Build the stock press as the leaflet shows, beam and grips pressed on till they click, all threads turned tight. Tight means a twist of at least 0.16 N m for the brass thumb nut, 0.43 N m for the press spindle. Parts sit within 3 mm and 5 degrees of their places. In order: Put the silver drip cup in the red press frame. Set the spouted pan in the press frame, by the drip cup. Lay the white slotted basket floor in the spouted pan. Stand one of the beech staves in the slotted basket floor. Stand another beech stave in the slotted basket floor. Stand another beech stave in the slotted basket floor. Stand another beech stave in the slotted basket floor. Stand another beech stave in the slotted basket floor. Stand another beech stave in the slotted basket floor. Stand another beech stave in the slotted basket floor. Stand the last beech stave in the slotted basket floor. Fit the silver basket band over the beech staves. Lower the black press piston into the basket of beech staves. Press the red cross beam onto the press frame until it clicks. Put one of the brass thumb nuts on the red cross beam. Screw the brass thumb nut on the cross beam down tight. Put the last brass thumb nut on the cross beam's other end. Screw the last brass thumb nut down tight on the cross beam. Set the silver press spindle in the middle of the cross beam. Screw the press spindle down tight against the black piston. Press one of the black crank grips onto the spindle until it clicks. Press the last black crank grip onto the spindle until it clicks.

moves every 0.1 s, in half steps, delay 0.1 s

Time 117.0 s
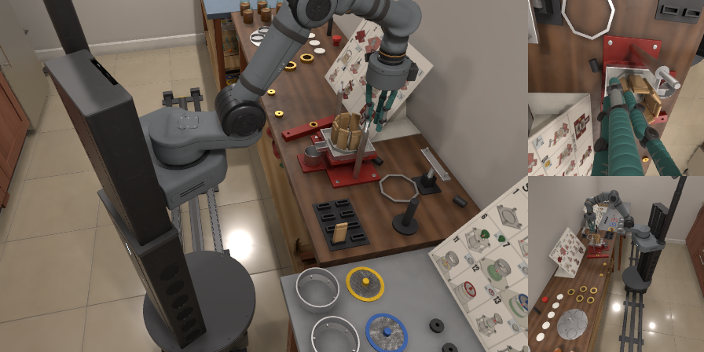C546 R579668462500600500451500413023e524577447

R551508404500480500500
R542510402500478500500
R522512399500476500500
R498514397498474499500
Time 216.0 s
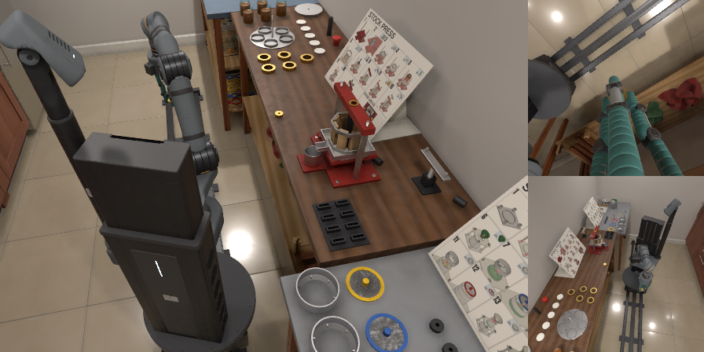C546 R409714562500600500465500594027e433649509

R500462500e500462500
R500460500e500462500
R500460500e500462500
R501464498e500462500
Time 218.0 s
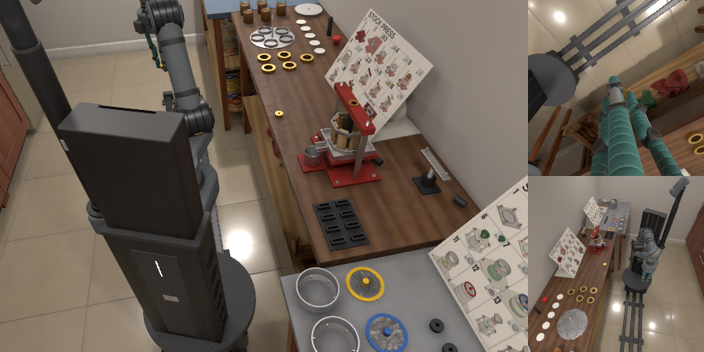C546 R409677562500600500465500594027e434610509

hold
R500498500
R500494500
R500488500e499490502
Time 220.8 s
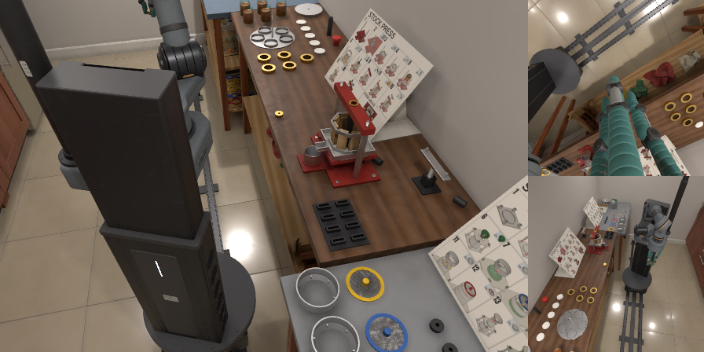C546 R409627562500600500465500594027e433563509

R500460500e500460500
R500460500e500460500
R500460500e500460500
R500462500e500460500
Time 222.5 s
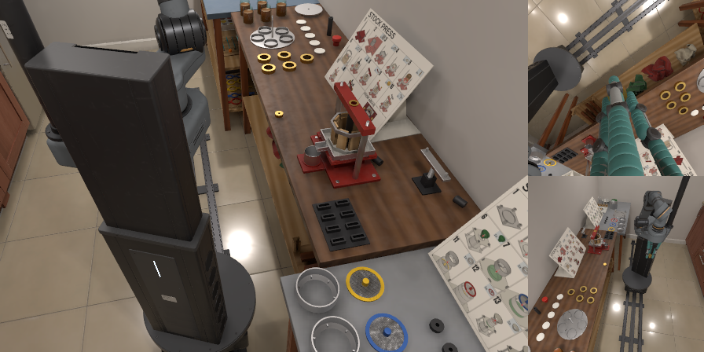C546 R416612563500600500469500595027e437545509

B497499454
B496498447
B496497440
B496497434
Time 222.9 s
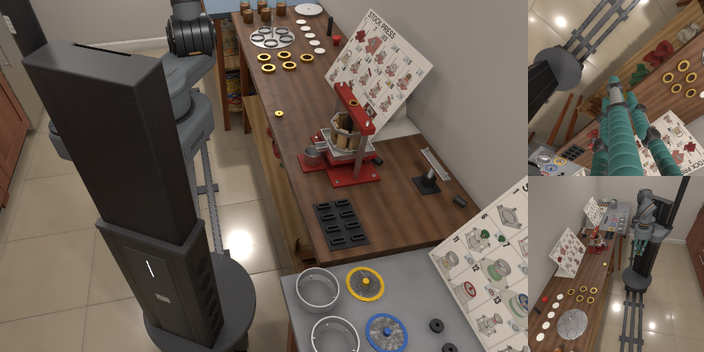C546 R436612563500600500483500599027e449545506

B496497429
B495497425
B495496422
R500498497 B496495419
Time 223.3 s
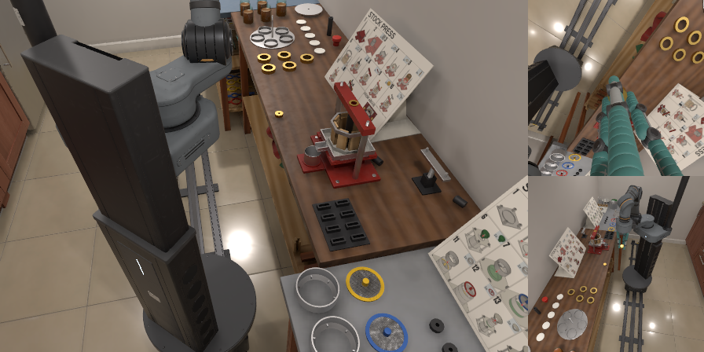C546 R467612557500600500505500600027e466545499

B496495418
B495495417
R497500500498500499500 B496495418
B497494419
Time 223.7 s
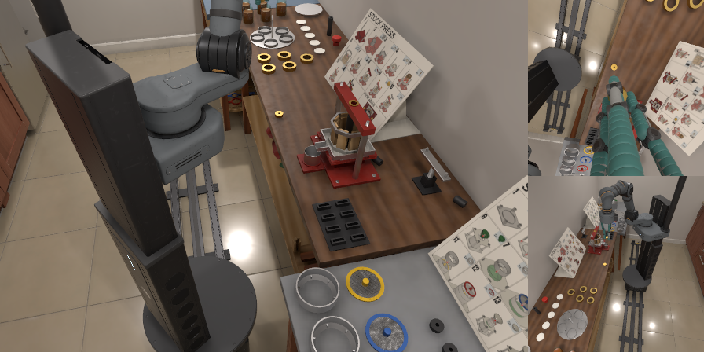C546 R501612542500600500529500596027e486545486

B497494421
B497495425
B498495429
R497498500 B499495434
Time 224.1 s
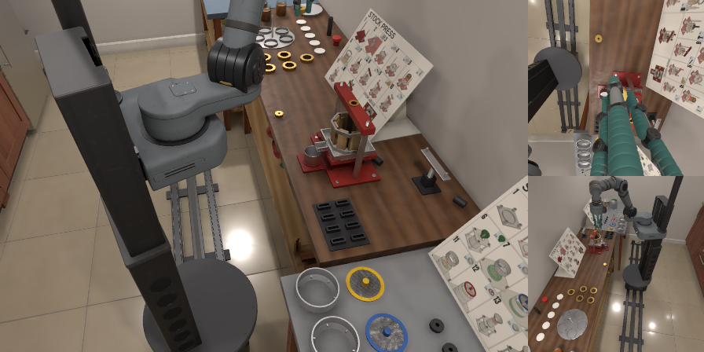C546 R529612520500600500551500586027e501545470

B499496440
B499496446
B499497453
B500497460
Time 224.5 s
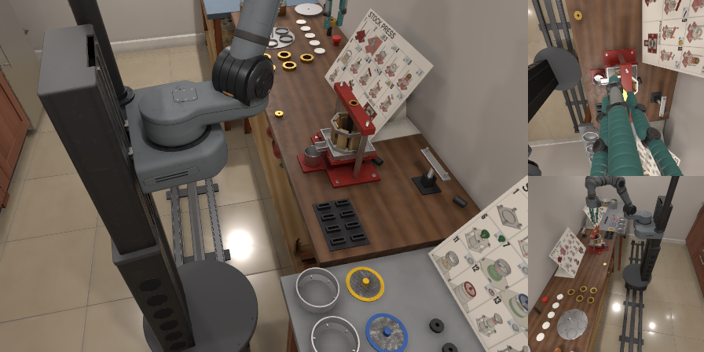C546 R547612501500600500565500576027e511545456

B500498469
B500498477
B500499486
hold
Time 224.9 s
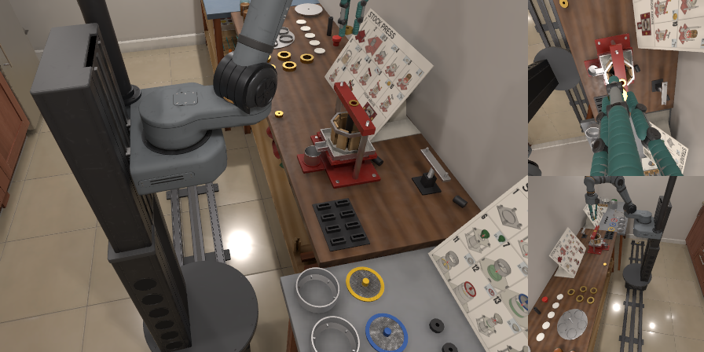C546 R555612490500600500572500570027e515545447

hold
hold
hold
hold
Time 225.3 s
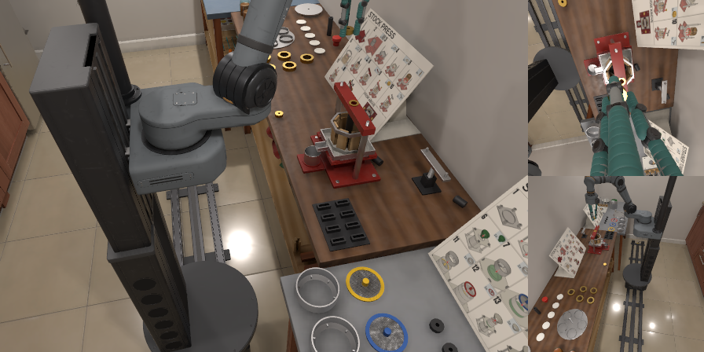C546 R555612490500600500572500570027e515545446

hold
hold
R502510504500492500500
R502522507500482500500
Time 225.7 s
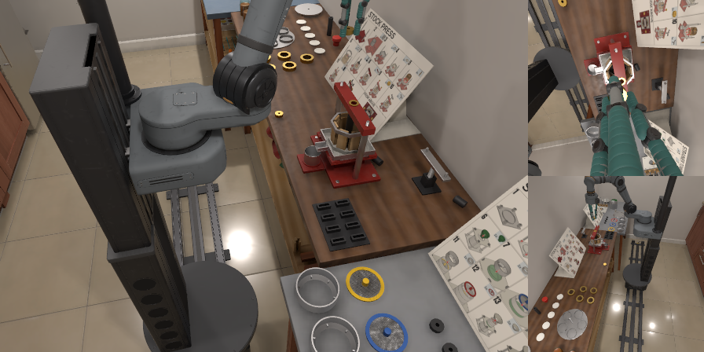C546 R555612490500600500571500570027e515545446

R504532511500472500500
R504540514500466500500
R506544515500462500500
R507544514501462498500
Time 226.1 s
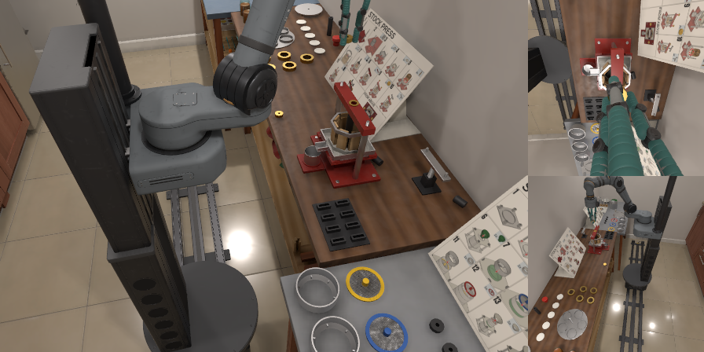C546 R555620492500600499554501584027e517547448

R506544515501462498500
R504548514501462498500
R504558514500462500500
R505570512500464500500
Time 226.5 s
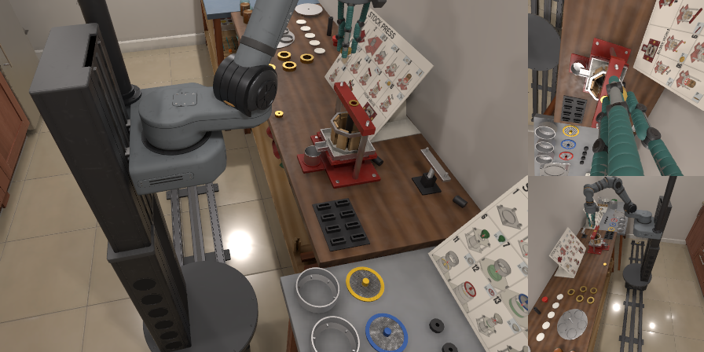C546 R556630495501600499528500596027e519549450

R504580511502472501500
R504580508503484500500
R502562504501492498500
R500538500
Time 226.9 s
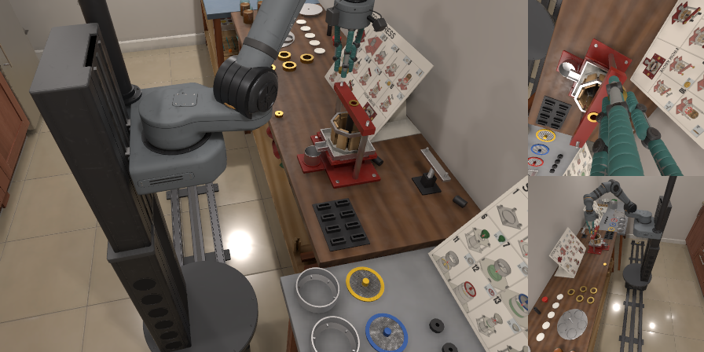C546 R557647497500600499510501599027e522554453

R498516499
hold
R500498500
hold
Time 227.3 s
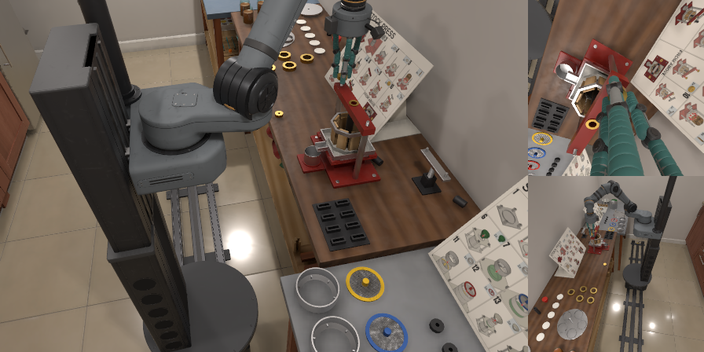C546 R557651497501600500510500600027e523556454

R502500501
R502502501
R503506500
R501508498501500498500
R501510498
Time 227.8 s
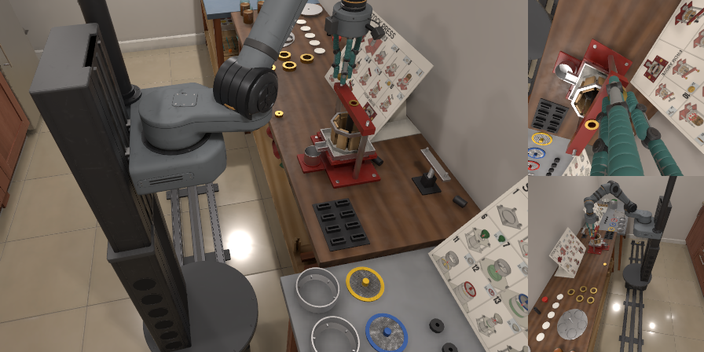C546 R558651497501600500510500600027e523556454

R500512500
R499514502
R499510502
R500504500
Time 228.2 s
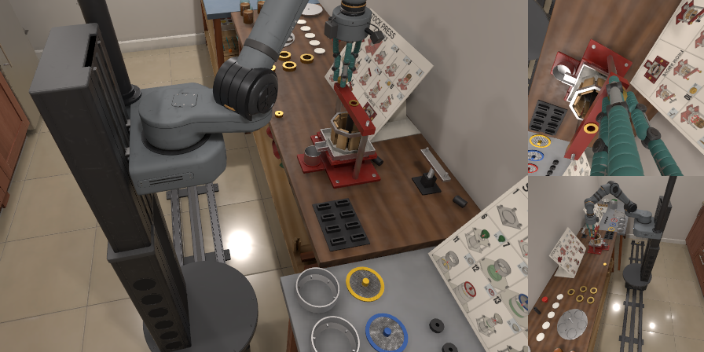C546 R558654497501600500510500600027e524557455

hold
hold
R500502500501546498500
R500502500501592498500
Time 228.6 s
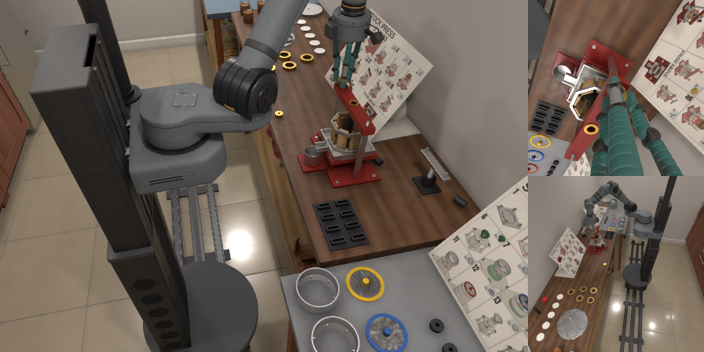C546 R558654497501600500513500599027e524557455

R500502500501610498500
R500502500501612498500
R500500500503608500500
R502500501502596501526
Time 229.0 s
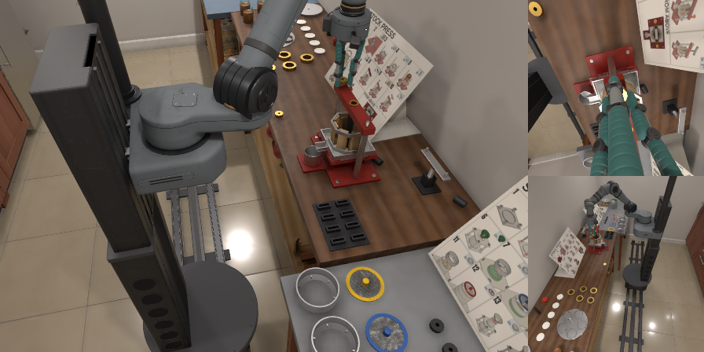C546 R558654497501600500581499559027e524557455

R502500501500558500500
R500500500501522498500
hold
R500500500
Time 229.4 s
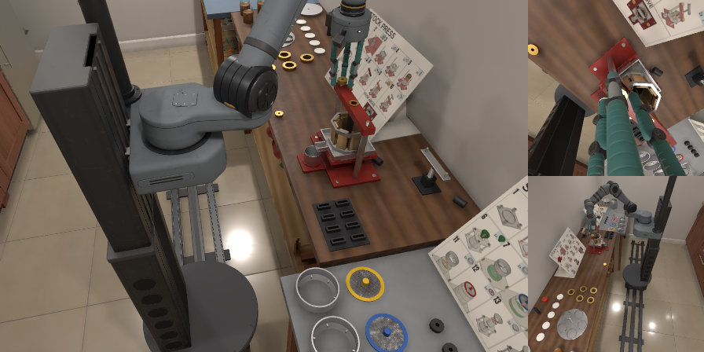C546 R558654497501600500596499526045e523556456

hold
R502502504
R504504517
R509508533500500500476
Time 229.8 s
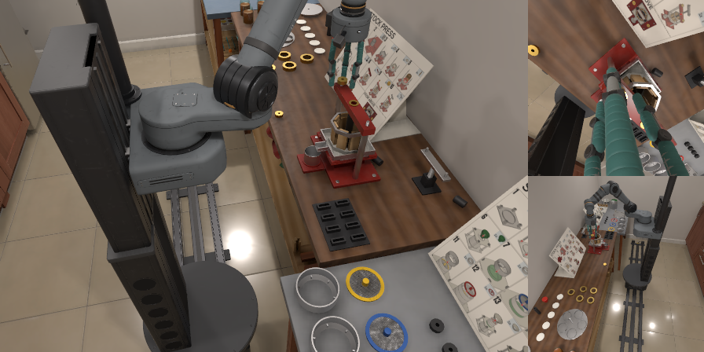C546 R558654498501600500596499527053e524556456

R511508543
R511504540500500500460
R506500524500500500460
R502500507500500500460
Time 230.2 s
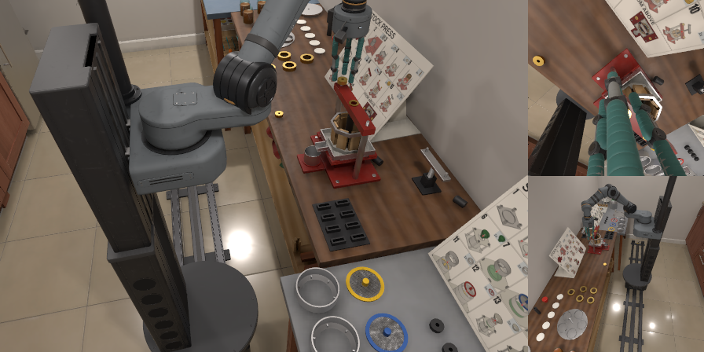C546 R560655506501600499596499527036e525561462

R499498494
R500498484e500498482
R510500472
R522500464
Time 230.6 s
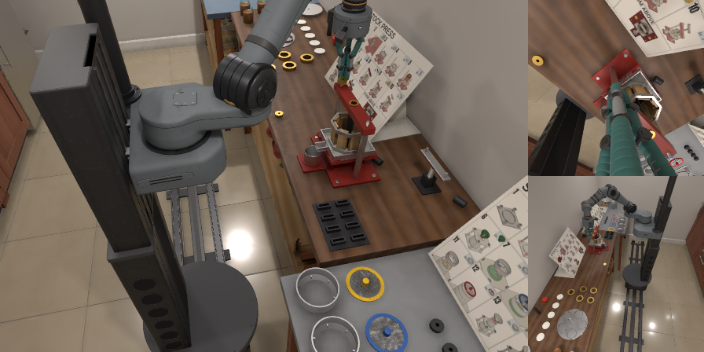C546 R560655504501600499596499527002e526561462

R520500460
R510502444
R487502437
R461500447
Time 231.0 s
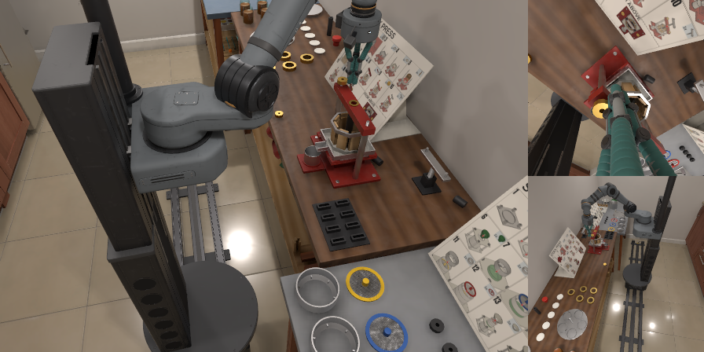C546 R565656497502600500596499527002e527560456

R453498479
R456500497
R452502517500498503500
R454500537
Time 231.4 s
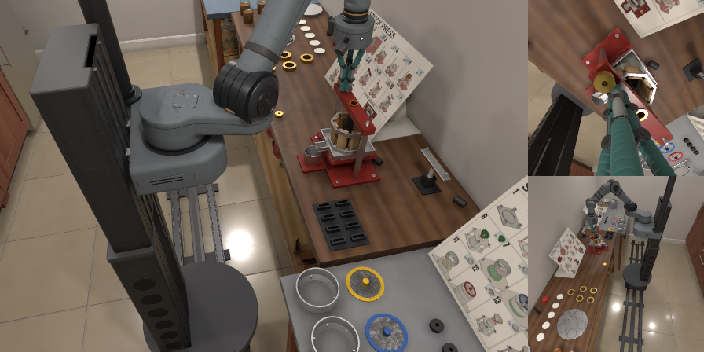C546 R558656489501600499597499526002e524555450

R467498556
R490498562
R514500548
R533500538
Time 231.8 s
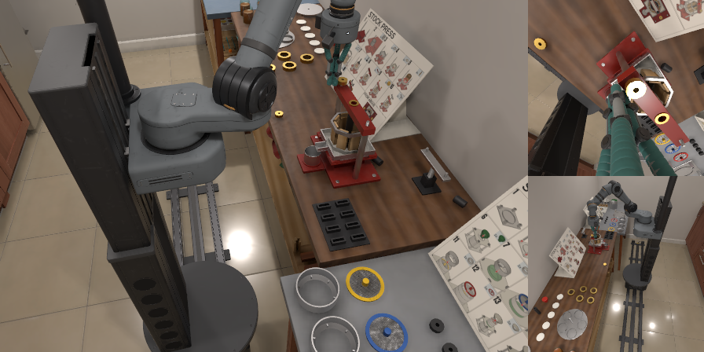C546 R550655499500600499596500527002e521555455

R548500524
R559500507
R555500484
R541500469
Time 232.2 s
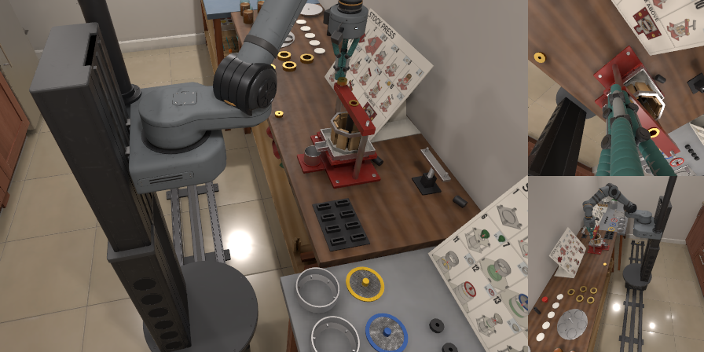C546 R559655504501600499596499527002e524559460

R526500459
R512502442
R488502436
R462502445
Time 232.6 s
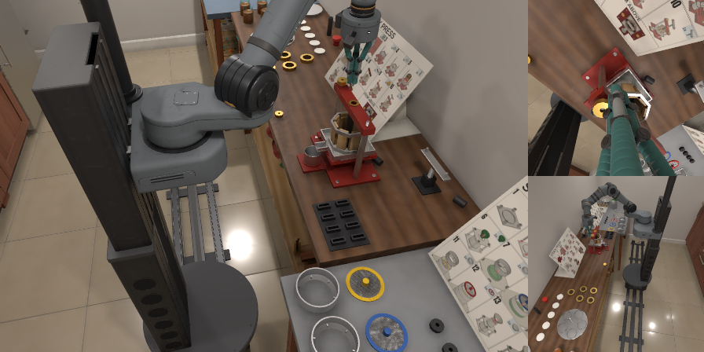C546 R566655497503600501596497527002e527559456

R452500476
R457500495
R453500516
R452500536
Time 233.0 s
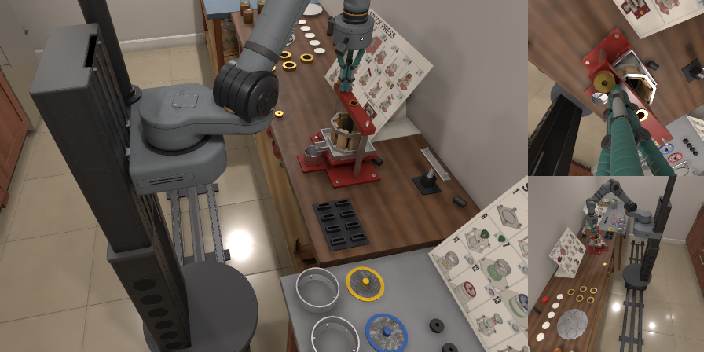C546 R558656489502600499597498526002e523555450

R467498556
R491498560
R514502548
R533500538
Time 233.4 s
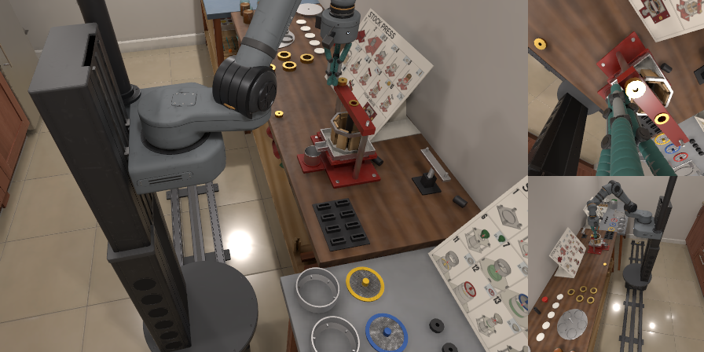C546 R550655499500600499596500527002e521555455

R549500523
R557502506
R554502482
R541500469
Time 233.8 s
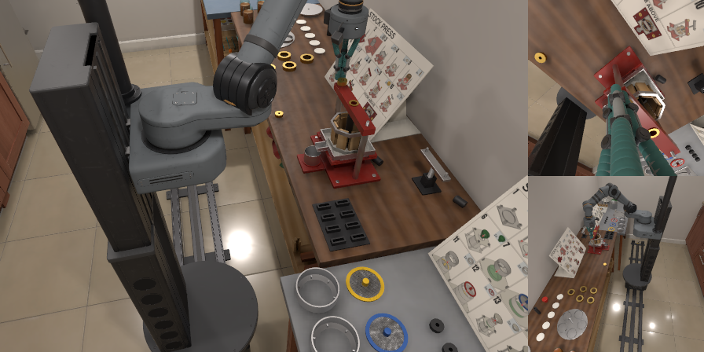C546 R559655504501600500596500527002e524559460

R527500458
R515502442
R491502435
R462500445
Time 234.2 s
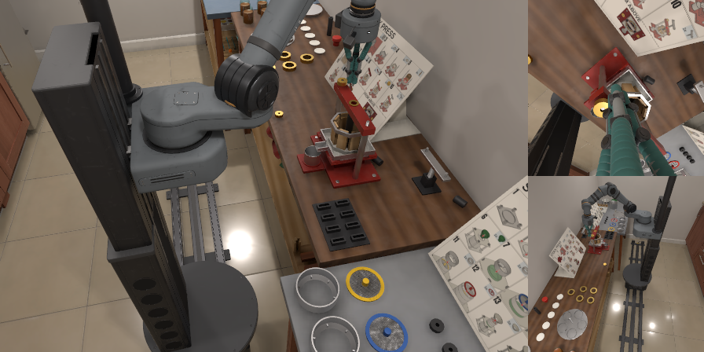C546 R565656497502600500596498527002e527559456

R452498476
R455500494
R453502516
R455500535
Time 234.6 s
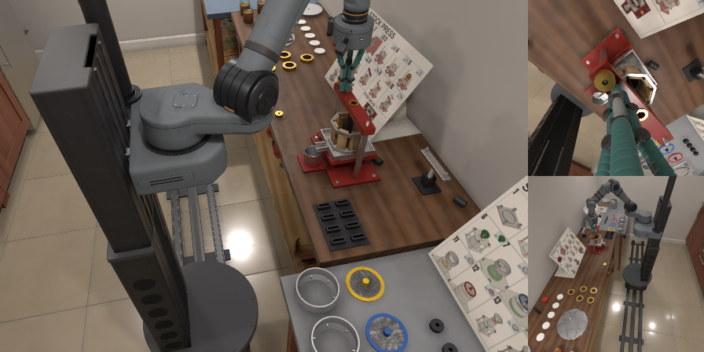C546 R558656489502600500597498526002e523554450

R468498554
R491498560
R514502546
R533500538
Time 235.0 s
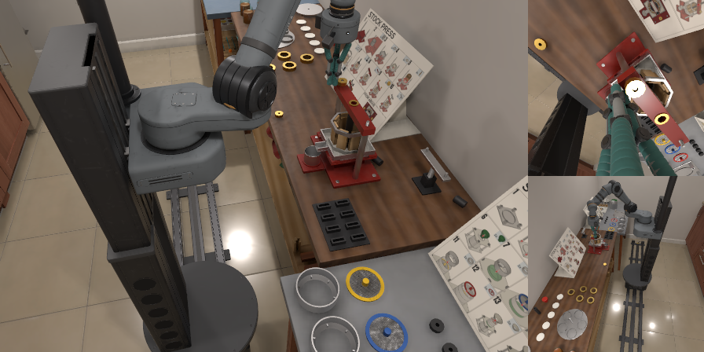C546 R550655499500600499596500527002e520555455

R550500524
R555502509
R540502505
R521500512500500500540
